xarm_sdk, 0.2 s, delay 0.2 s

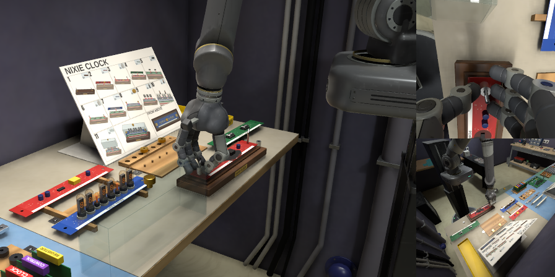R 449 105 71, 10 -2 -99, 96 -25 10, 13, tips 0 -19 175, 30 14 177, 0 17 179, -30 13 177. Base. Camera 135 1078 541, 27 -89 -36, -95 -30 3
arm.set_servo_cartesian([449.2, 105.3, 71.4, 174.1, 0.0, 75.6])
arm.set_gripper_position(71)
arm.move_thumb(0.0, -19.3, 175.1)
arm.move_index(30.3, 13.6, 177.2)
arm.move_middle(0.0, 16.6, 178.7)
arm.move_ring(-30.3, 13.4, 177.4)
base.move(0.0, 0.0, 0.0)

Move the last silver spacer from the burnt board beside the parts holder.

arm.set_servo_cartesian([449.6, 105.3, 117.4, 174.1, 0.0, 75.7])
arm.set_gripper_position(0)
arm.move_thumb(0.0, -17.1, 174.2)
arm.move_index(30.3, 13.4, 177.3)
arm.move_middle(0.0, 12.6, 177.6)
arm.move_ring(-30.3, 12.8, 176.9)
base.move(-0.1, 0.0, 0.0)
